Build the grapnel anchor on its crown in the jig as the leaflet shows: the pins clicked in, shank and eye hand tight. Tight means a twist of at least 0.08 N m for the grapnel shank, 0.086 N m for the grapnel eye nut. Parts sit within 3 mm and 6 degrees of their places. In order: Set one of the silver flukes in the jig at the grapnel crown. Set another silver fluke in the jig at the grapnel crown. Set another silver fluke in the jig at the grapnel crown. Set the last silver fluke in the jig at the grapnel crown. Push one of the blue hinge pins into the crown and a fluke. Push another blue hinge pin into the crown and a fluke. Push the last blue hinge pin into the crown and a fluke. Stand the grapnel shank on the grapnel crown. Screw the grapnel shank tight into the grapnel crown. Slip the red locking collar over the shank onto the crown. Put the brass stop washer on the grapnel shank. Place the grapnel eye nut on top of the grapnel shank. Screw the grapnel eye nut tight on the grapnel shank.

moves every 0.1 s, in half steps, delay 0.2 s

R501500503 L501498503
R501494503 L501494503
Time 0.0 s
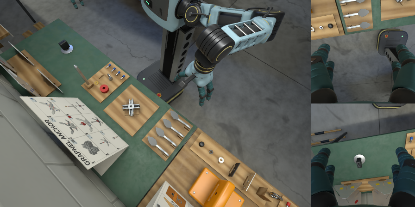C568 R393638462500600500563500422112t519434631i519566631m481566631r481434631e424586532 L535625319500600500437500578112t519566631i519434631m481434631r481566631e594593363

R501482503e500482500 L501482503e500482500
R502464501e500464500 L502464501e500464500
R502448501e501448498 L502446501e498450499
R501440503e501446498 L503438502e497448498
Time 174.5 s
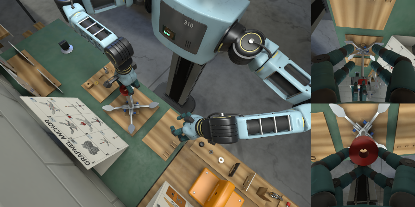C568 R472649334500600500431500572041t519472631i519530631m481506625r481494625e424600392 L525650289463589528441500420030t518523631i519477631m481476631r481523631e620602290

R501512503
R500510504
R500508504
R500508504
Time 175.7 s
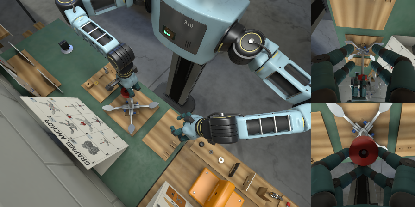C568 R473655334500600500431500572041t519472631i519530631m481506625r481494625e424602392 L525650289463589528441500420030t518523631i519477631m481476631r481523631e620602290

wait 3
R500502504
R500508504
R500514504
R501516503
R502518501502508497500
R500516500507518492500
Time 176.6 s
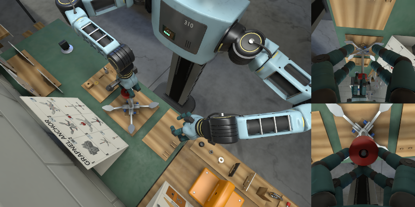C568 R473657334500600500431500572041t519472631i519530631m481506625r481494625e424603392 L525650289463589528441500420030t518523631i519477631m481476631r481523631e620602290

R502516497511536485500
R501516494514554476500
R501514491516572465500
R496514491515586458500
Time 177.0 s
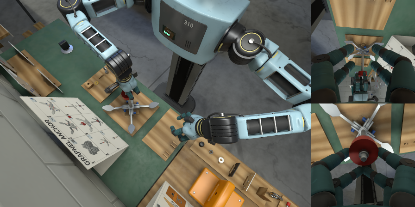C568 R473660333507600505442500582041t519472631i519530631m481506625r481494625e424605392 L525650289463589528441500420030t518523631i519477631m481476631r481523631e620602290

R493512491510594451500e485530556
R492514493504600446500
R490516494495600446500
R489516498488596449500
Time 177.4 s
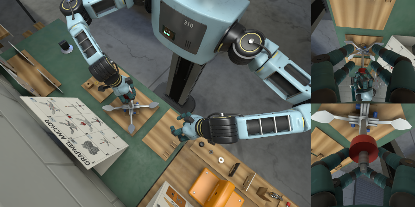C568 R473663331535594502492501600041t519472631i519530631m481506625r481494625e422611398 L525650289463589528441500420030t518523631i519477631m481476631r481523631e620601290

R490518501484586456500
R493516505482572464500
R495518504485554475500t500523493i500463485r500509496
R497522505489536484500
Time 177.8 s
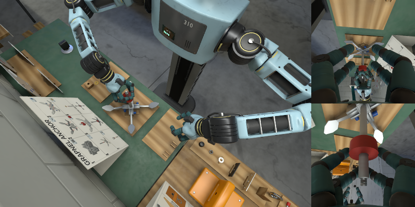C568 R471666329554579470548500588041t519472631i519530631m481506625r481494625e420616417 L525650289463589528441500420030t518523631i519477631m481476631r481523631e620601290

R500540504493520491500
R501560503
R502580504
R502588504
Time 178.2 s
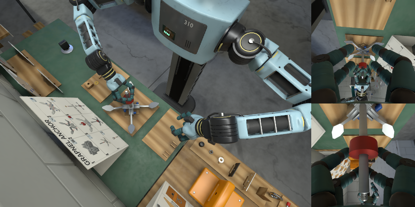C568 R471671329553571453566500575041t519472631i519530631m481506625r481494625e421619427 L525650289463589528441500420030t518523631i519477631m481476631r481523631e620602290

R502584504
R502574504
R502556504
R502536504
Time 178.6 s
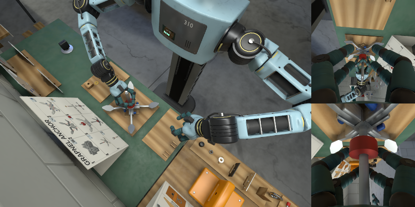C568 R471686329553571453567499575041t519472631i519530631m481506625r481494625e423625426 L525650289463589527441500420030t518523631i519477631m481476631r481523631e620602290

R502518504
hold
hold
R501500503
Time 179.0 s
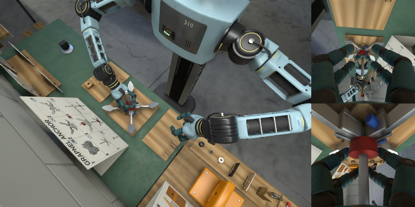C568 R471692329553571453566500575041t519472631i519530631m481506625r481494625e424628425 L525650289463589527441500420030t518523631i519477631m481476631r481523631e620602290

hold
Rt499520494i501468488m500492496r500508496
Rt499512498i501472492m500500501r500500501
Rt500499502i500494502m500518508r500478509
R501500503t500478504i500516504m500541511r500458510
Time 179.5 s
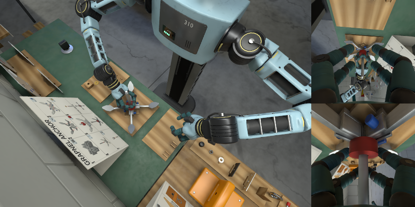C568 R471693329553571453566500575041t519472631i519530631m481506625r481494625e424628425 L525650289463589528441500420030t518523631i519477631m481476631r481523631e620602290

Rt500466501i500535500m500548507r500447505
Rt500470498m500545499r500460499
Rt500483497i500524496r500475496
Rt500493498r500487497
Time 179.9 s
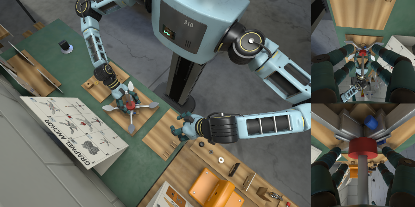C568 R471693329553571453566500575087t518446634i519549635m481545636r481453635e424628425 L525650289463589528441500420030t518523631i519477631m481476631r481523631e620602290

Rt500496499r500493498
R500496504t500504499i500496499m500497499r500504499
R491476511t500511499i500489499m500490499r500511499
R478452522499498502500t500511500i500488500m500489500
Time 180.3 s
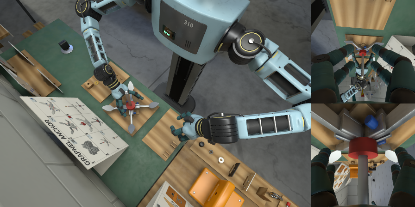C568 R471693329553571453566500575112t518435631i519565631m481565632r481435632e424628425 L525650289463589527441500420030t518523631i519477631m481476631r481523631e620602290

R458428540498492508500t500511500i500488500m500490500r500510500
R437422556495480520500t500512500i500488500m500489500r500511500
R420444574490456541500t500511496i500488495m500489498r500512496
R405474586487434562500t500511489i500488489m500490494r500511492
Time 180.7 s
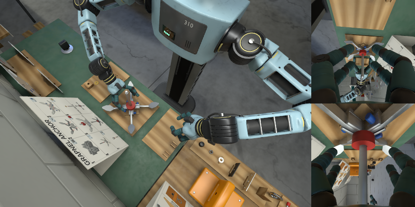C568 R466684334552572454564503576087t518448631i519552631m481553632r481447631e423624430 L525650289463589528441500420030t518523631i519477631m481476631r481523631e620602290

R394502593487412574500t500516482i500483482m500488487r500514485
R388516599491400578500t500514485i500486485m500484483r500515484
R387522601498390575500t500511489i500489488m500486485r500513487
R386522603505386570500t500504496i500496495m500490489r500509490
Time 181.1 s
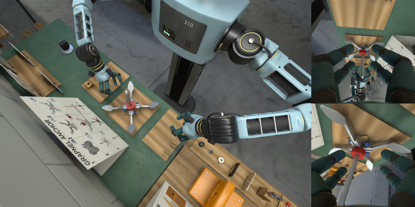C568 R448680349539586466523527594051t519467618i519534619m481539624r481463622e423614441 L525650289463589528441500420030t518523631i519477631m481476631r481523631e620602290

R387524601514384564500t500502497i500498497m500497495r500503496
R392530597519388555500t500502498i500498497m500498497r500502497
R411550580520408542500t500501500i500499500m500499500r500501500e501494505
R435568559518432529500t500503498i500494497m500494497r500506497
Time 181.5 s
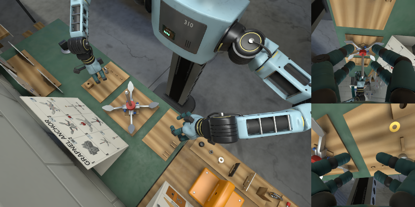C568 R428685367515598488448519583037t519474610i519527611m481527611r481474611e424609447 L525650289463589528441500420030t518523631i519477631m481476631r481523631e620602290

R464574534512460519500t500500499i500499499m500498498r500501499
R485566517t500503498i500495498m500496498r500504498
R499544506t500499500i500501500m500501500r500498500
Rt500499501
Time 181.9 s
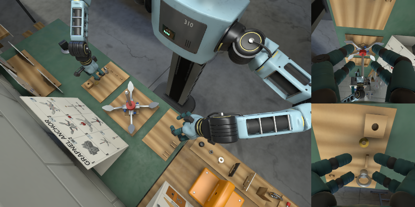C568 R416696377501600500418501557031t519476609i519523609m481523609r481477609e424610447 L525650289463589527441500420030t518523631i519477631m481476631r481523631e620601290

hold
hold
hold
hold
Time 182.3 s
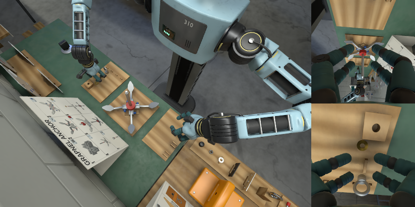C568 R416700377500600500418500557033t519475610i519524609m481524609r481476609e424612445 L525650289463589527441500420030t518523631i519477631m481476631r481523631e620601290

hold
R500498500
R501498498
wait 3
R505508496500538500500
R508516491500576500500
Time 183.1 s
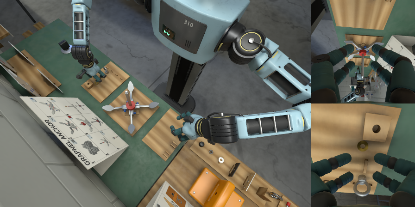C568 R416700377500600500418500557033t519475610i519524609m481524609r481475609e424612445 L525650289463589527441500420030t518523631i519477631m481476631r481523631e620601290

R510522487500604500500
R511522485500608500500
R509524489500594500500
R508526491499572502500
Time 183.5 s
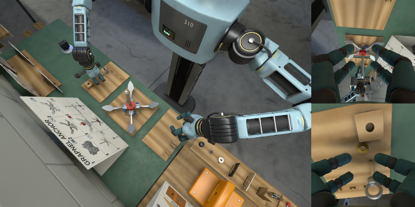C568 R417703375500600500443500583033t519475610i519524609m481524609r481475609e424614443 L525650289463589527441500420030t518523631i519477631m481476631r481523631e620601290

R505528496499542502500
R503530499
R502526501
R502518501e497504489
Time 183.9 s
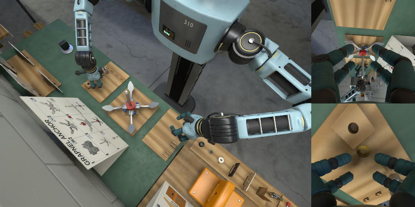C568 R418707373500600500488500599033t519475610i519524609m481524609r481475609e424617441 L525650289463589527441500420030t518523631i519477631m481476631r481523631e620601290

R502510501
hold
hold
Ri500501501m500501501
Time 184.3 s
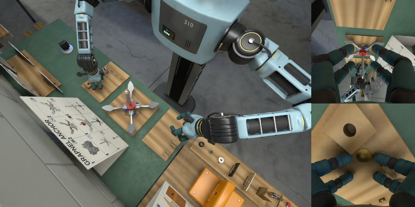C568 R418711373500600500490500600032t519476609i519524609m481524609r481475609e424618440 L525650289463589527441500420030t518523631i519477631m481476631r481523631e620602290

Rr500500501
Rt500505500i500495500m500495500r500505500
hold
Rt500505500i500495500r500505500
Rt500505500i500495500m500495500r500505500
Rt500505500i500495500m500495500r500505500
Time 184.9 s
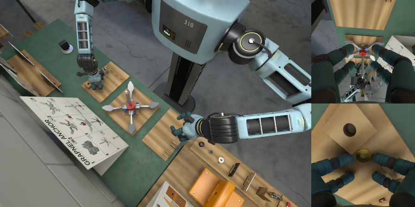C568 R418711373500600500490500600026t519479609i519521609m481521609r481478609e424618439 L525650289463589527441500420030t518523631i519477631m481476631r481523631e620602290

Rt500505500i500495500r500504500
Rt500505501i500496501m500496501r500504501
Rt500504501i500496501m500496501r500504501
Rt500505501i500496501m500496501r500504501
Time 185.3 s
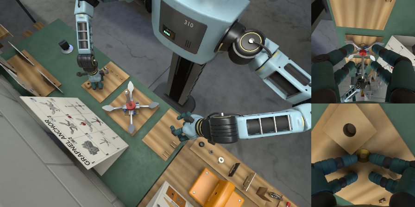C568 R418711373500600500490500600015t519485608i519516608m481516608r481484608e424618439 L525650289463589528441500420030t518523631i519477631m481476631r481523631e620602290

Rt500500499i500500499m500495500r500505500
Rt500500499i500500499m500495500r500505500
Rm500495500r500505500
Rm500495500r500505500
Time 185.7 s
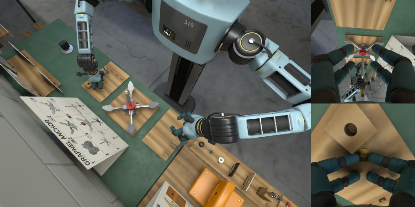C568 R418711373499600500490500600012t519487610i519515610m481512609r481488609e424618439 L525650289463589527441500420030t518523631i519477631m481476631r481523631e620602290

Rm500497500r500503500
Rt500502499i500498499m500499498r500501498
Rt500503498i500495497m500497497r500503497
Rt500504498i500493497m500496496r500504496
hold
Rm500496497r500504497
hold
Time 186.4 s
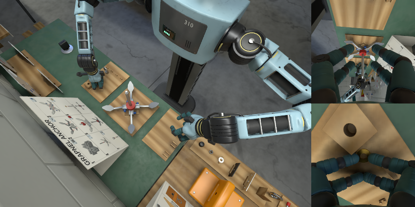C568 R418711373499600500490500600012t519487609i519515609m481506607r481494607e424618439 L525650289463589527441500420030t518523631i519477631m481476631r481523631e620602290

Ri500493496
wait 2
R501494503
R501486503
R501476503
R502468501
R502448501
R505424499
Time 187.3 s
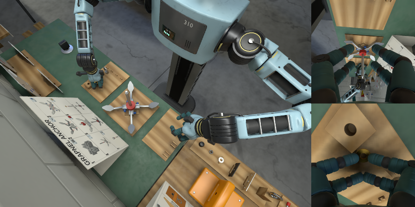C568 R418709373500600500490500600012t519486609i519515609m481506607r481494607e424617440 L525650289463589528441500420030t518523631i519477631m481476631r481523631e620602290

R515400490500492500500
R533386480501484498500
R556382461501472498500
R575386447501464498500
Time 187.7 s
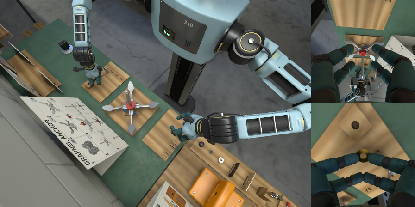C568 R419697373499600500489500599012t519486609i519515609m481506607r481494607e424613444 L525650289463589528441500420030t518523631i519477631m481476631r481523631e620602290

R585392438501458498500
R590394437501456498500e480494428
R590394437501454498500e480490416
R591396435500454500500
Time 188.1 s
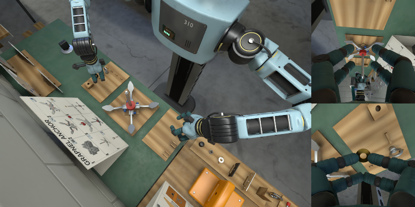C568 R431676364500600500470500595012t519486609i519515609m481506607r481494607e422610440 L525650289463589527441500420030t518523631i519477631m481476631r481523631e620602290

R594402435500454500500t500505497i500494497
R598414432501456498500
R604438426501456498500
R609462425501458498500
